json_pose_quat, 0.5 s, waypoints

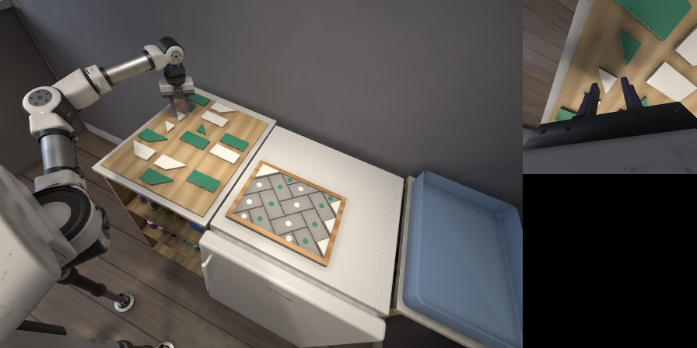R 730 287 900, 0 0 -100, 86 -50 0, 39. Base. Camera 302 -382 1537, 52 31 -80, 65 -75 13
{"arm": {"position": [0.730, 0.287, 0.900], "rotation": [0.002, 0.867, 0.498, -0.001], "gripper": 0.039}, "base": [0.000, 0.000, 0.000]}

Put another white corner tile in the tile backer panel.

{"arm": {"position": [0.729, 0.286, 0.877]}}
